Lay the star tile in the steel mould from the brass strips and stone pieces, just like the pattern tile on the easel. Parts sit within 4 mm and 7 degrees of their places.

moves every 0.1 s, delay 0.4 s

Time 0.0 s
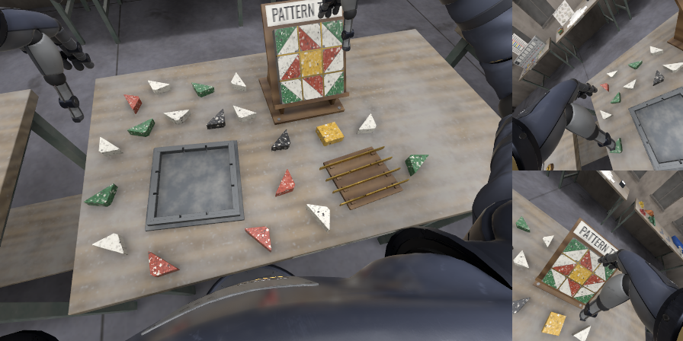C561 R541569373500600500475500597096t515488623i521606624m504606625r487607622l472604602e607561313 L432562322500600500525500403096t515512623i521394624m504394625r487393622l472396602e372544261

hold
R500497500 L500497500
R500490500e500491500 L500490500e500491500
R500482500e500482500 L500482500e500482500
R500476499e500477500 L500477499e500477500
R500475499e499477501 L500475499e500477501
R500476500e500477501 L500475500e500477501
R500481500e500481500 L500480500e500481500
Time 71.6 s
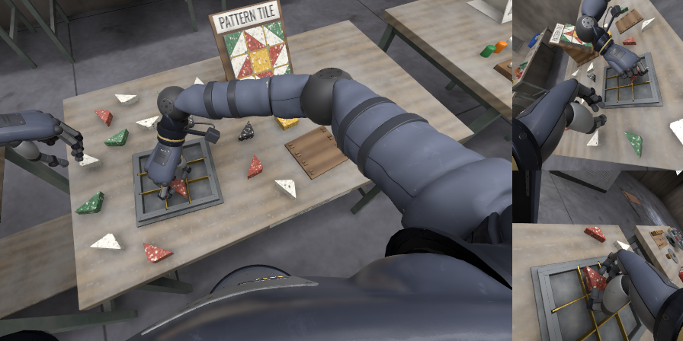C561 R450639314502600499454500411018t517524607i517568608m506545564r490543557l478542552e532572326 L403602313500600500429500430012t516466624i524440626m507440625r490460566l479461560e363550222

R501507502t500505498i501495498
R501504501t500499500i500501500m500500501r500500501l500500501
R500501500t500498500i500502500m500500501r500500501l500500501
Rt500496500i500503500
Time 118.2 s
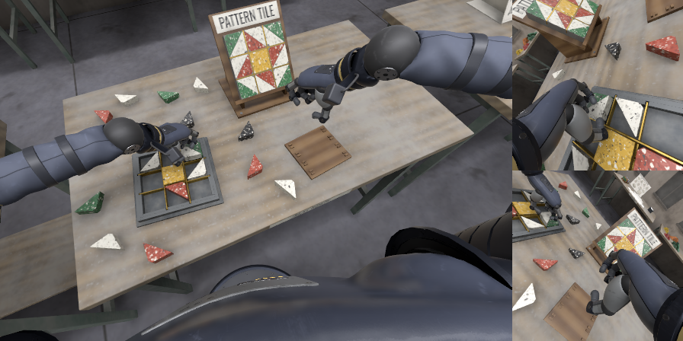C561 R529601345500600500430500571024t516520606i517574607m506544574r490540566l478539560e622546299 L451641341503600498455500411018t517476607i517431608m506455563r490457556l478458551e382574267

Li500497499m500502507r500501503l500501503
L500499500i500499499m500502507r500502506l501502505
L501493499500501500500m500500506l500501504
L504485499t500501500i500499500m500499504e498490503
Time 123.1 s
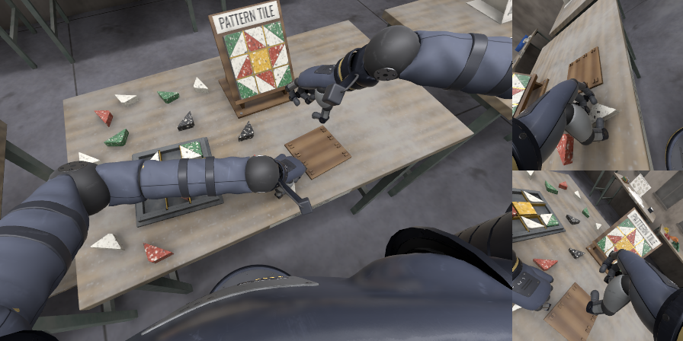C561 R529602345500600500430500571024t516520606i517574607m506544574r490540566l478539560e622546299 L524646318500600499432500427018t517477607i517432608m506456566r490459559l479461554e427589290

L468474510500497500500e471480502
L458477513499496500500e463480496
L452482515499496500500e460482491
L450487516500497500500e460483487
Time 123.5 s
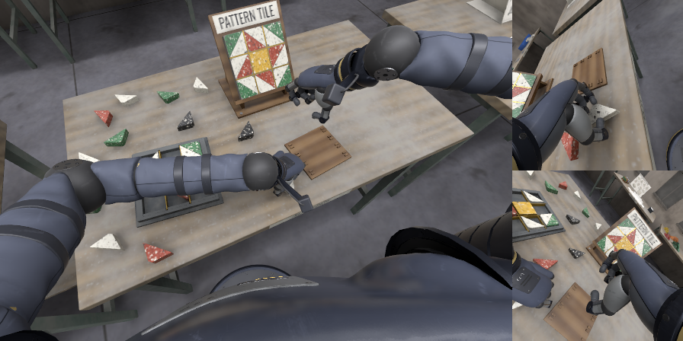C561 R529602345500600500430500571024t516520606i517574607m506544574r490540566l478539560e622546299 L520639319500600500434500425018t517477607i517432608m506456564r490458557l478459552e422586291

L450492516500497500500e461485483
L449496516500496500500e464486480
L449499516500496500500e466487478
L449500516500496500500e469487478
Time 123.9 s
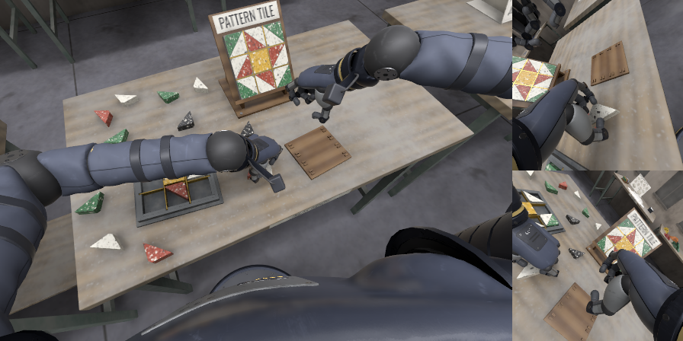C561 R529601345500600500430500571024t516520606i517574607m506544574r490540566l478539560e622546299 L501630325500600500438500421018t517477607i517432608m506455563r490458556l478459552e405577287

L449501516500496501500
L449503516499496501500
L449505516499496500500
L450506516500496500500
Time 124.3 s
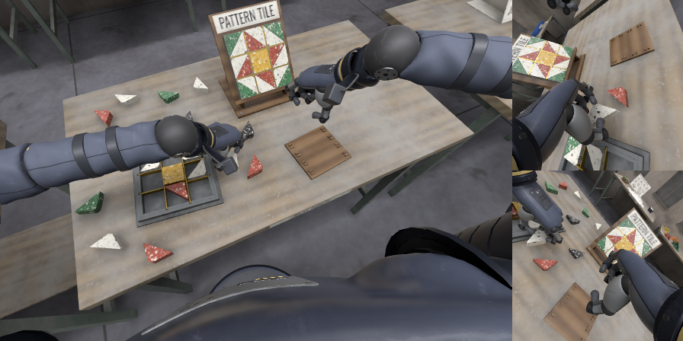C561 R529602345500600500430500571024t516520606i517574607m506544574r490540566l478539560e622546299 L479629332500600500443500418018t517477607i517432608m506455563r490458556l478459552e390572278

L454509515501496500500
L462511512500496500500
L474512508500496500500e495498493
L484511505500497500500
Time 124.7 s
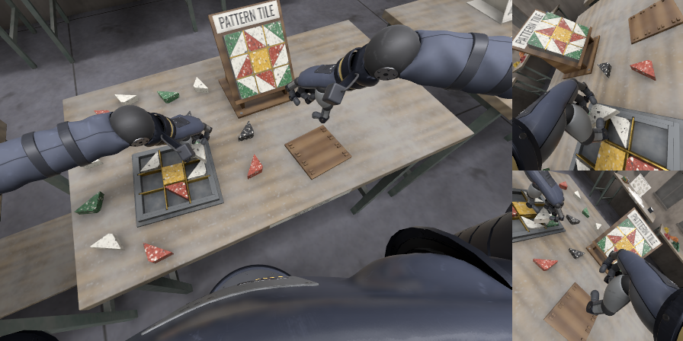C561 R529601345500600500430500571024t516520606i517574607m506544574r490540566l478539560e622546299 L456630339500600499448500415018t517477607i517432608m506455563r490458556l478459552e380568268

L493507502500498501500
hold
hold
hold
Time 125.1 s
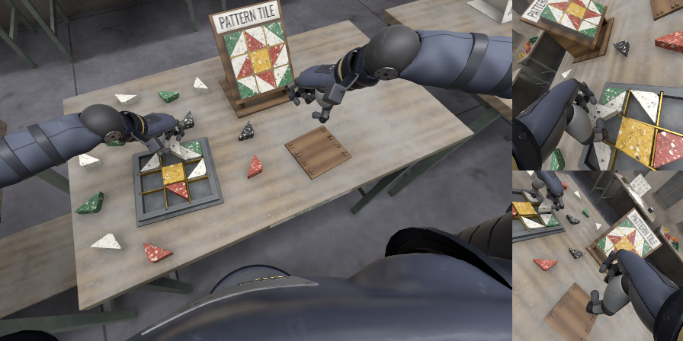C561 R529601345500600500430500571024t516520606i517574607m506544574r490540566l478539560e622546299 L443635343500600500452500412018t517477607i517432608m506455563r490458556l478459552e378567265

hold
L500502500500501499500
L499504500499501498500
L499506500
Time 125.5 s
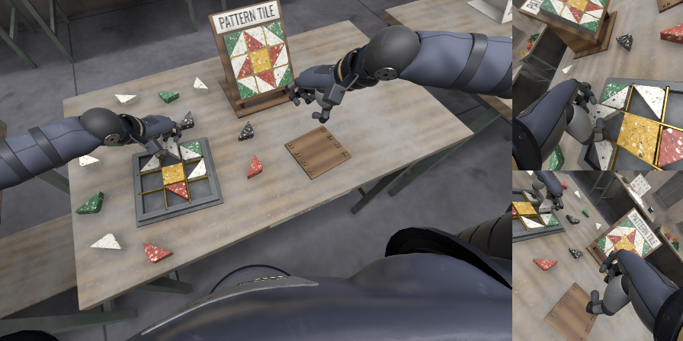C561 R529602345500600500430500571024t516520606i517574607m506544574r490540566l478539560e622546299 L441637344500600500454500411018t517477607i517432608m506455563r490458556l478459552e378568264

L500507500
L500507499
L500507500
L501506501t499489495i502512495r500499499l500499499
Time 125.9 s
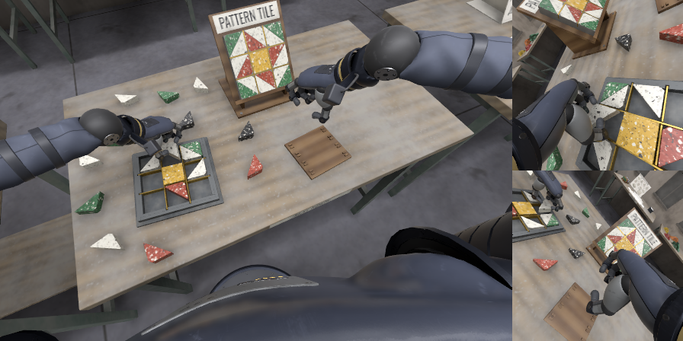C561 R529602345500600500430500571024t516520606i517574607m506544574r490540566l478539560e622546299 L441638344501600499453500412018t517477607i517432608m506455563r490458556l478459552e378568264

L501504502t499491496i502509496
L500502501t500497499i501503499r500499500l501500500
L500501501t500501500i500499500r500501501l500501501
Lt500503500i500498500
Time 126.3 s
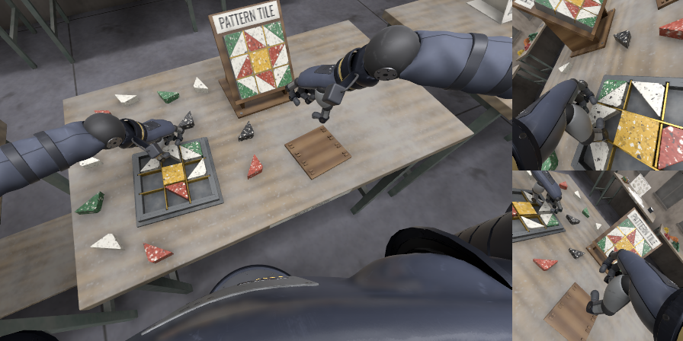C561 R529602345500600500430500571024t516520606i517574607m506544574r490540566l478539560e622546299 L441641344501600499453500412018t517477607i517432608m506455563r490458556l478459551e379570265

L500500500t500504501i499496500
Lt500502500i499495500m500501504r500501502l501501502
Li499497499m500501507r500501506l501501504
L500499500m500501507l501501503
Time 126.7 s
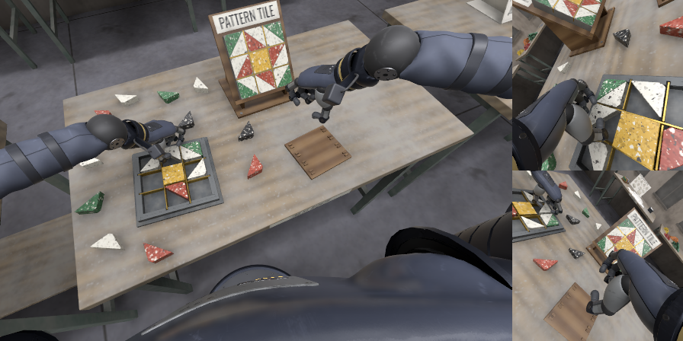C561 R529602345500600500430500571024t516520606i517574607m506544574r490540566l478539560e622546299 L441642344501600499453500412020t517478607i517431608m506455563r490458556l478459552e379570265

L500492500t500500499m500500506l501502503
L500483498i500499500m500500504r500500502l501501503
L502473492m500500503r500500502
L504466486r500500502
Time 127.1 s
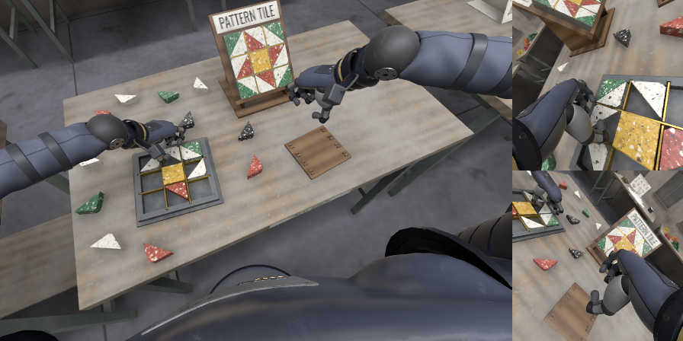C561 R529602345500600500430500571024t516520606i517574607m506544574r490540566l478539560e622546300 L441642344501600499453500412023t517480607i516427608m506457569r490460561l478460555e379570265

L505464480r500500502l500500502
L506468476r500500502e489484488
L505476480e492486491
L503485486
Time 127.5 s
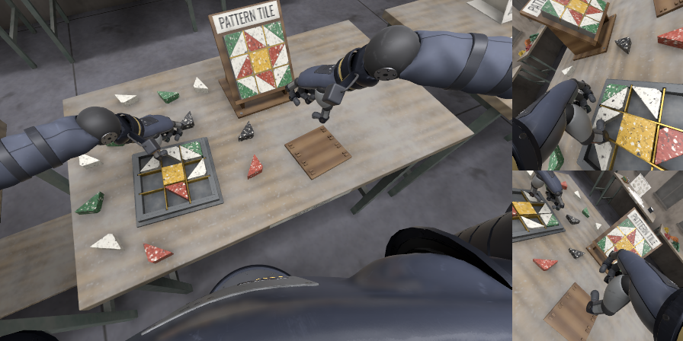C561 R529602345500600500430500571024t516520606i517574607m506544574r490540566l478539560e622546299 L442631341501600499453500412024t517480606i516426608m506457574r490460564l479461558e376566262

L502493493
hold
hold
hold
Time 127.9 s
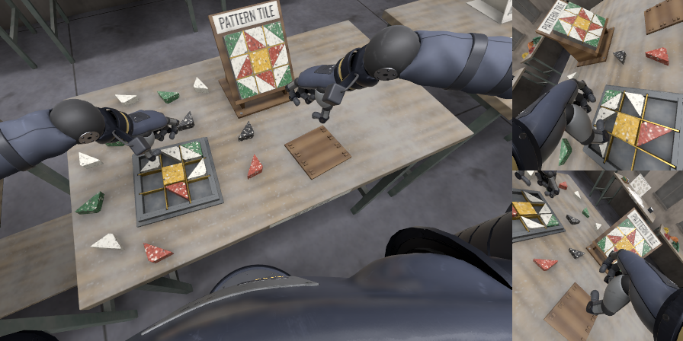C561 R529602345500600500430500571024t516520606i517574607m506544574r490540566l478539560e622546300 L444621333501600499453500412024t517480606i516426608m506457574r490460566l479461560e373561259

B501500499
B506500491
B516500475
R501501502 B528499457
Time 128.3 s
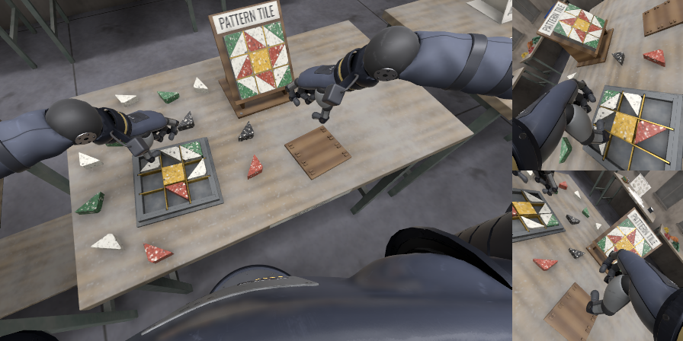C561 R529602345500600500430500571024t516520606i517574607m506544574r490540566l478539560e622546299 L444620332501600499453500412024t517480606i516426608m506457574r490460566l479461560e372560258

B537498442
L502502505499501500500 B542497434
R502501502 B543497433
B542497437
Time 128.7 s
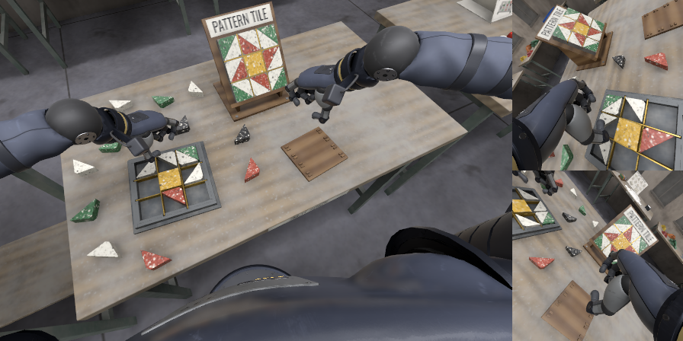C561 R529601346500600501430499571024t516520606i517574607m506544574r490540566l478539560e621546302 L444620333501600499453500412024t517480606i516426608m506457574r490460566l479461560e373561256

B537498445
B528498457
B517499473
R499499497 B507499493
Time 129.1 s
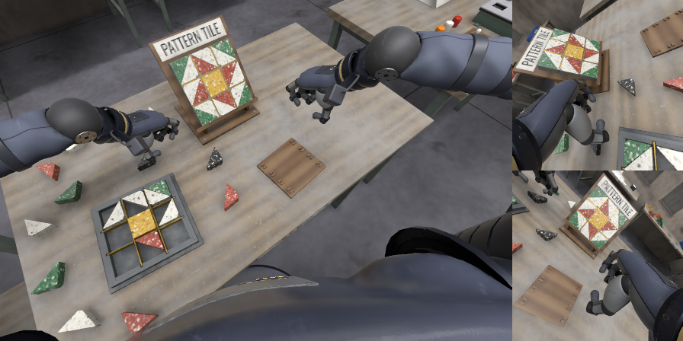C561 R530602345500600500430500571024t516520606i517574607m506544574r490540566l478539560e622546298 L444620332501600498452499412024t517480606i516426608m506457574r490460566l479461560e373560258

R498498496 L499498496 B503499511
R498498497 L498498496 B505499526
L497500499 B509500540
L497502502500499499500 B512500552
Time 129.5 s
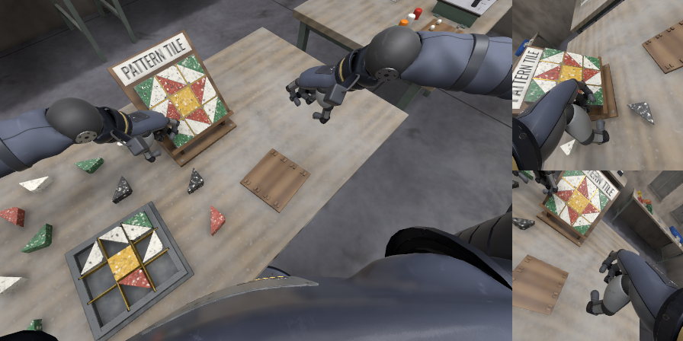C561 R529602345499600500430500571024t516520606i517574607m506544574r490540566l478539560e622546298 L444620332501600498453499412024t517480606i516426608m506457574r490460566l479461560e372560257

R498501503 B515500561
R498500500 L499500500500500500500 B516500568
B517501573
B517501574
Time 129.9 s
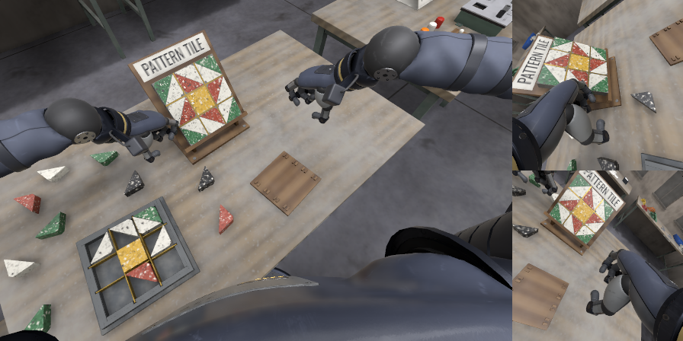C561 R529602346499600501430499571024t516520606i517574607m506544574r490540566l478539560e623546297 L444620332501600499453500412024t517480606i516426608m506457574r490460566l479461560e373560261

B517501571
B516500565
B514500557
B511500547
